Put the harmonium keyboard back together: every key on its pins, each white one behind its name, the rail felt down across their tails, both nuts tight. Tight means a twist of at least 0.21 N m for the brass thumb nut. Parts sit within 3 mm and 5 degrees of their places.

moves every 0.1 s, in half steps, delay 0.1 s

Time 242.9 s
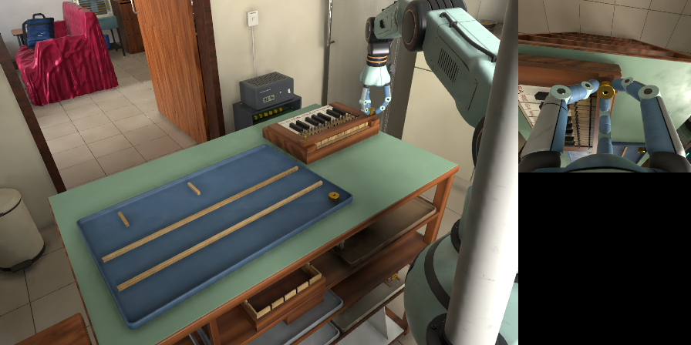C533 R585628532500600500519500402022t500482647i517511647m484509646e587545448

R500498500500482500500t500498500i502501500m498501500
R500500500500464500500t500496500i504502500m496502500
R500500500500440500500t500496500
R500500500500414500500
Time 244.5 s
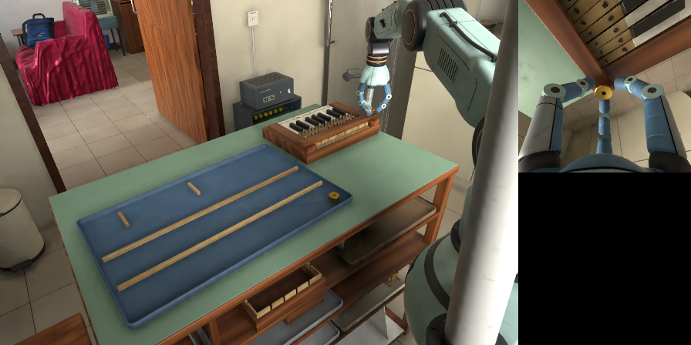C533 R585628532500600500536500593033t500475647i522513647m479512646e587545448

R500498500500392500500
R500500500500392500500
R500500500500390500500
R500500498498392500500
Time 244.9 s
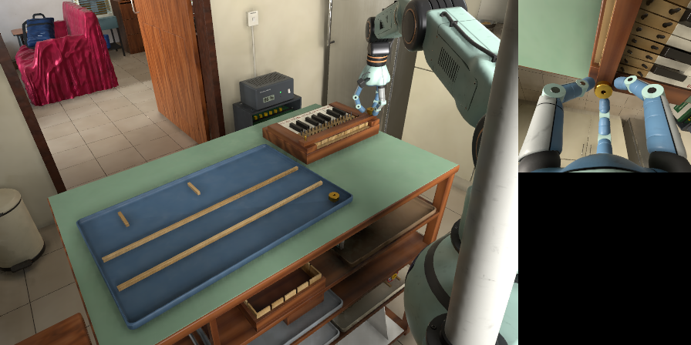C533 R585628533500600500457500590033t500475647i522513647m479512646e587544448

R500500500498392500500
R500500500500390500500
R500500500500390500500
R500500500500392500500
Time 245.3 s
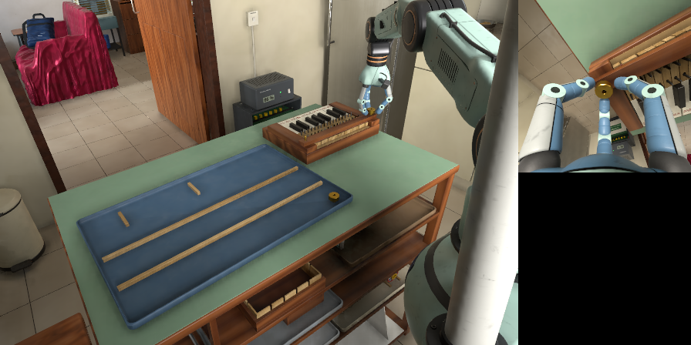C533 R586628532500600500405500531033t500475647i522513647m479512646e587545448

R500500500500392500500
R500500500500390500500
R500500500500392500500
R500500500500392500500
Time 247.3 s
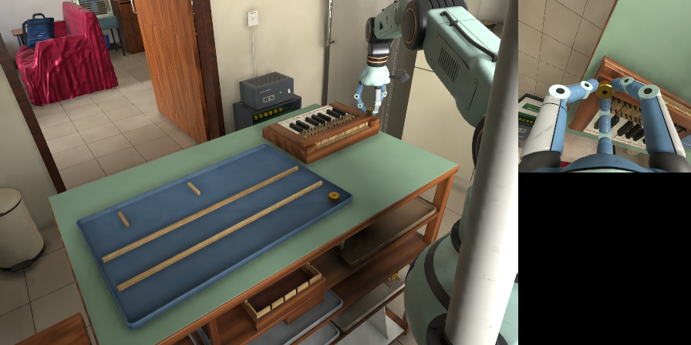C533 R586628532500600500411500454022t500481647i517510646m484510646e587544448

R498500500500612500500
R498498500500614500500
R498498500500612500500
R498498500500612500500
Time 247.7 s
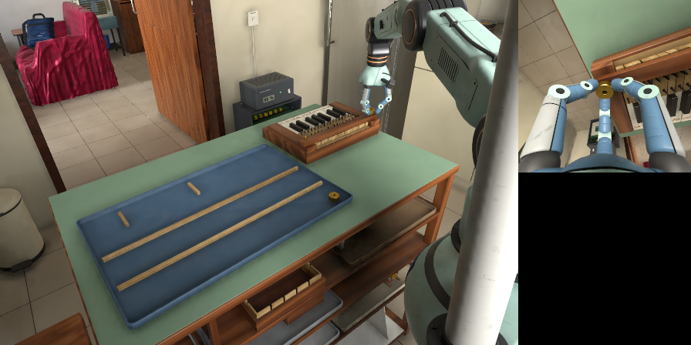C533 R586628532500600500407501536022t500481647i517509646m484509646e587545448

R498498500500612500500
R498498500500610500500
R498498502502612500500
R498498502502612500500
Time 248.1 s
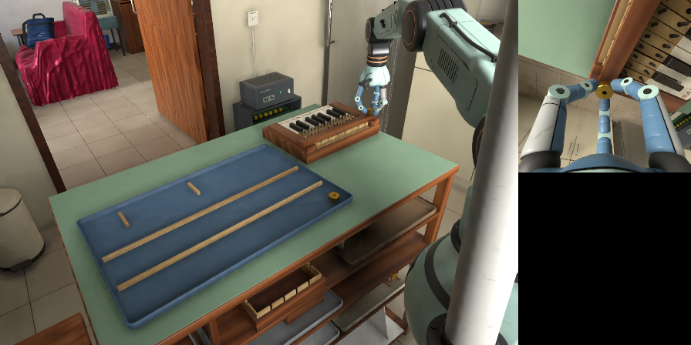C533 R586628532501600499463501593022t500481647i516510646m484509646e587545448

R498498502500612500500i485491492m515491491
R498500502500612500500
R498498502502612500500
R498498500502612500500
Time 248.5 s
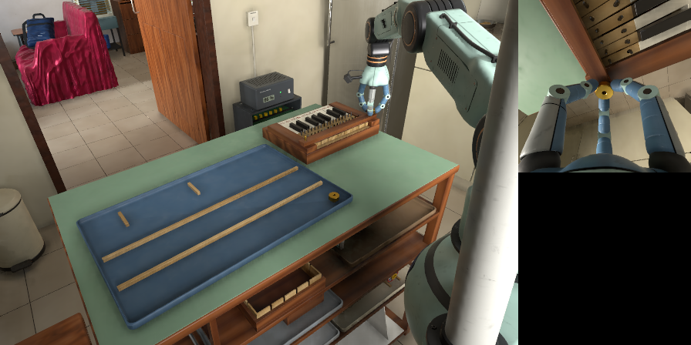C533 R586628532501600499545500589022t500481647i516510646m483509646e587546448

R498498502502610500500
R498498502500612500500
R498498502500612500500
R498498502502612500500
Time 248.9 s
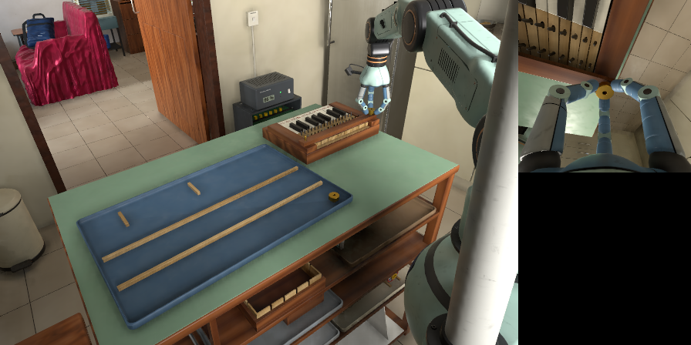C533 R586628532500600499596500527022t500482646i516510646m483509646e587545448

R498498502502612500500m517490490
R500498502500612500500
R500498502500612500500
R498498502500612500500
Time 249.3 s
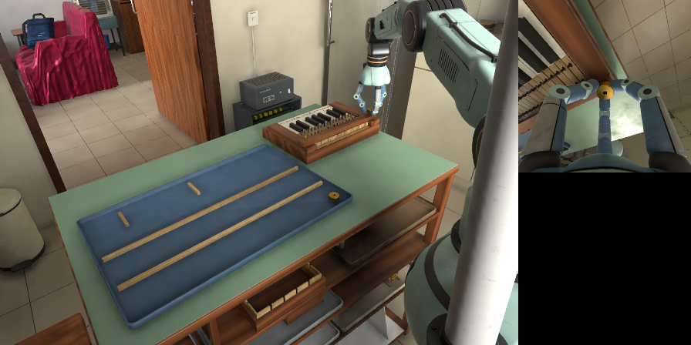C533 R586628532500600499585500447022t500482646i516510646m484510646e587545448

R498498500502612500500
R500498500502602500500
R500498502500564500500
R500498502500526500500
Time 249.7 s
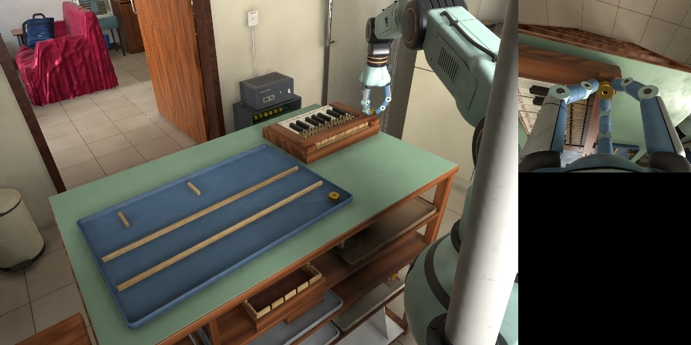C533 R586628532500600500524500403022t500482646i517510646m484510646e587544448

hold
hold
R498498500500494500500t500510496i488492494m512492493
R500498500500488500500t500503499i496497498m504497498
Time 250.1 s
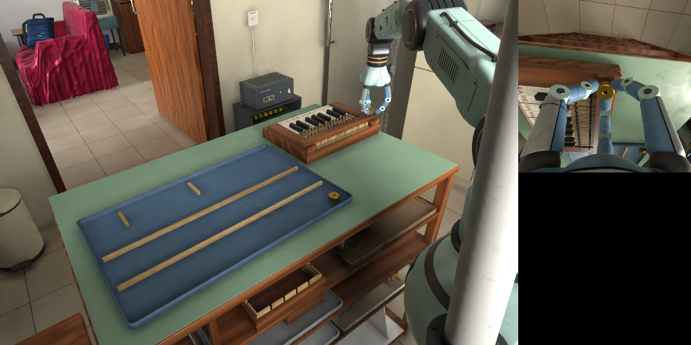C533 R586628532500600500519500402022t500482646i517510646m484510646e587545448

R500498500500472500500t500499500i501500500m499501500
R500500500500452500500t500497500i503501500m498502500
R500500500500426500500t500496500i504501500m497502500
R500500500500404500500
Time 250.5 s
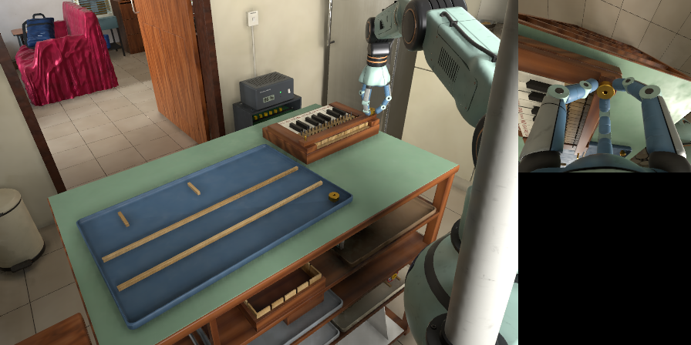C533 R586628532500600500545500411027t500479647i519512647m482511646e587544448

R500500500500394500500
R500500500500392500500t500499500
R500500500500390500500t500499500
R500500500500392500500m499500500
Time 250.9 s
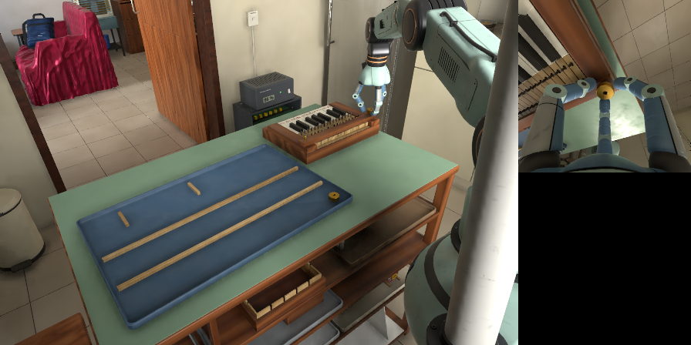C533 R585628532500600500595500469031t500477647i521512647m480512646e587544448

R500500500498394500500t500499500
R500500500498392500500
R500500500500392500500
R500500500500390500500
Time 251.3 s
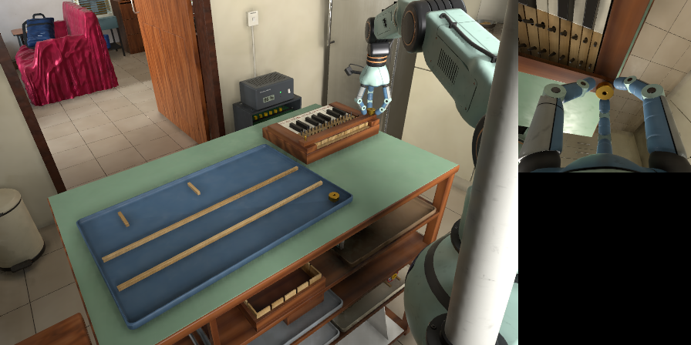C533 R585628532500600500588500547032t500476647i521512647m479512646e587545448

R500500500500390500500
R500500500500390500500
R500498500500394500500
R500500500500392500500
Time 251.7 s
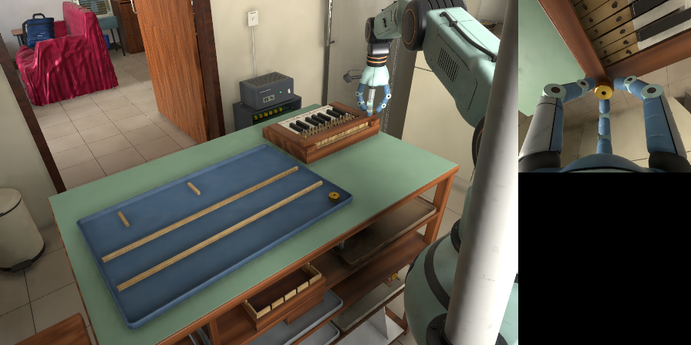C533 R585628532500600500526500597033t500476647i521512647m479512646e587545448

R500502500498392500500
R500500500498394500500
R500500500500392500500
R500498500500392500500
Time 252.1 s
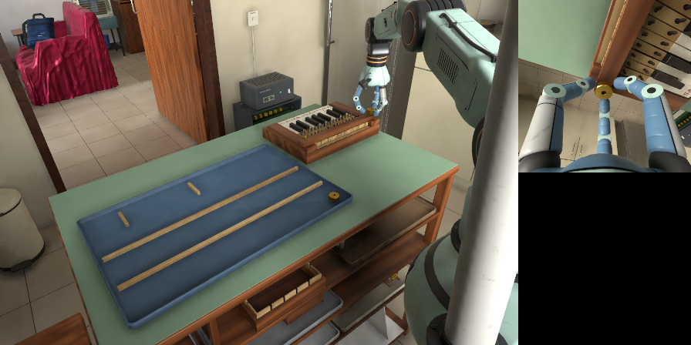C533 R585628532500600500449500586033t500476647i521512647m479512646e587545448

R500500500500392500500
R500502500500392500500
R500500500500390500500
R500500500500392500500
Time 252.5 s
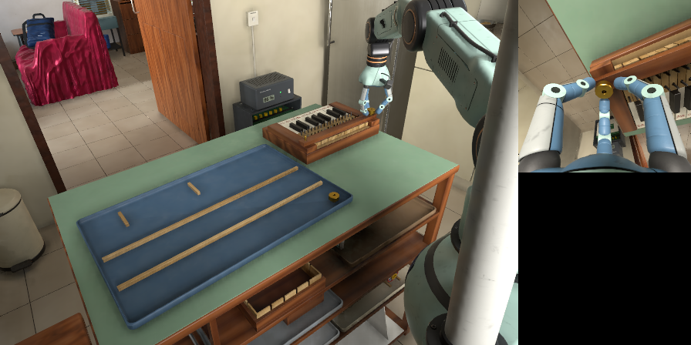C533 R585628532500600500402500522033t500476647i521512647m479512646e587545448

R500500500500392500500
R500500500500398500500
R500500500500436500500
hold
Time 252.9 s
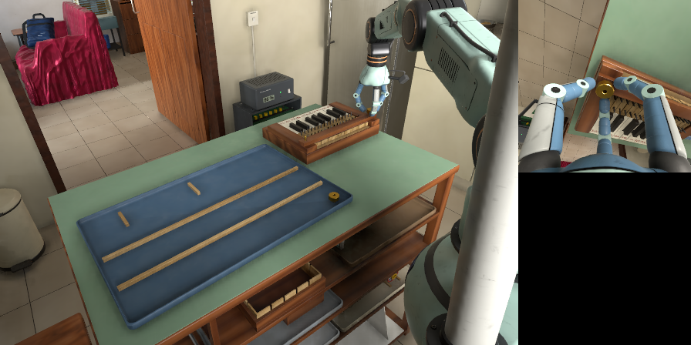C533 R585628532500600500414500449033t500476647i521512647m479512646e587545448

hold
R500500500500500500500
hold
Rt500505500i495497500m504498500
R500500500500502500500
R500500500500506500500t500505500m504498500
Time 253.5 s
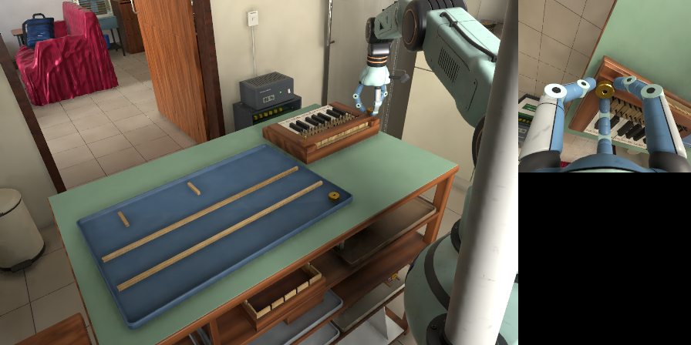C533 R586628532500600500416500446029t500478647i519511647m480511646e587545448

R500500500500518500500t500501500i500500499m504498500
R500500500500532500500i500500499m504498500
R498500500500554500500t500506497i492496496m505497497
R500500500500576500500t500515493i481490491m515491491
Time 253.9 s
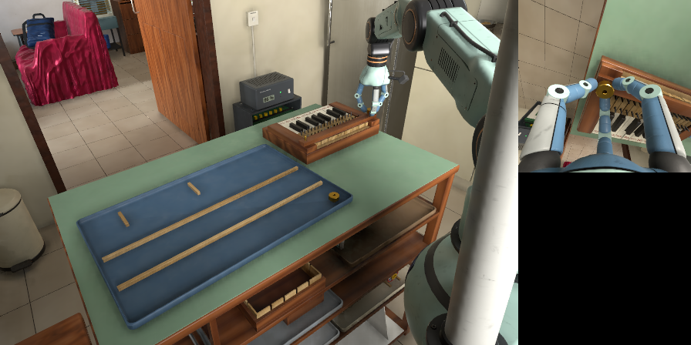C533 R586628532500600500407500462025t500479647i519511647m484510647e587545448

R500500500500590500500t500520490i476486486m520487486
R500498500500598500500m519488488
R500498500500600500500t500521489i476486485m521486485
R500498500500602500500t500523488i474485483m524485483
